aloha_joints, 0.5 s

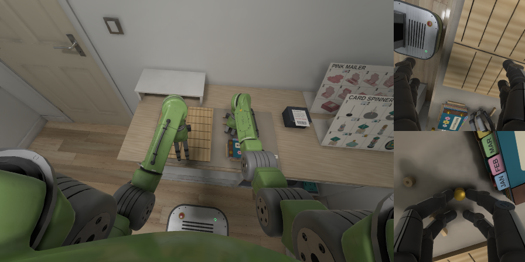R joints -6 23 20 47 144 109 -4, 591 -146 27, 0 -1 -100, -90 43 -1, 15, tips 19 -15 147, 18 17 148, -18 13 147, -18 -12 147. L joints -15 -37 83 65 57 -144 -94, 415 111 167, 0 0 -100, 97 26 0, 126, tips 18 74 147, 18 -75 147, -18 -74 147, -18 74 147. Torso joints 761. Base. Camera 100 7 813, 51 5 -86, 10 -99 0
[-0.253, -0.643, 1.453, 1.128, 0.992, -2.509, -1.635, 1.00, 0.018, 0.074, 0.147, 0.018, -0.075, 0.147, -0.018, -0.074, 0.147, -0.018, 0.074, 0.147, -0.103, 0.398, 0.354, 0.822, 2.521, 1.907, -0.069, 0.12, 0.019, -0.015, 0.147, 0.018, 0.017, 0.148, -0.018, 0.013, 0.147, -0.018, -0.012, 0.147, 0.761, 0.000, 0.000, 0.000]

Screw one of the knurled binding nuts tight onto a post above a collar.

[-0.253, -0.645, 1.454, 1.129, 0.993, -2.509, -1.634, 1.00, 0.018, 0.074, 0.147, 0.018, -0.074, 0.147, -0.018, -0.074, 0.147, -0.018, 0.074, 0.147, -0.103, 0.395, 0.354, 0.824, 2.523, 1.904, -0.068, 0.01, 0.019, -0.013, 0.145, 0.018, 0.010, 0.145, -0.018, 0.004, 0.145, -0.018, -0.003, 0.145, 0.761, 0.000, 0.000, 0.000]
